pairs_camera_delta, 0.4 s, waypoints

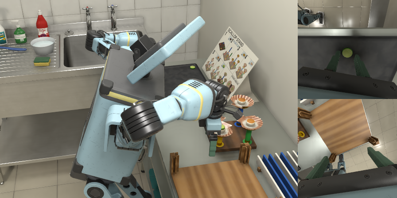R 217 152 1399, 1 83 55, -2 55 -83, 110. L 15 -117 2265, 2 84 54, 4 -54 84, 40. Base. Camera 2092, -1 -83 -55

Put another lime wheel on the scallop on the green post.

R: position x=+0 y=+0 z=+0 | L: position x=+0 y=+17 z=+10 rotation rx=+0.0 ry=+0.0 rz=+0.0 | base forward=+0 left=+0 turn_left=+0.0
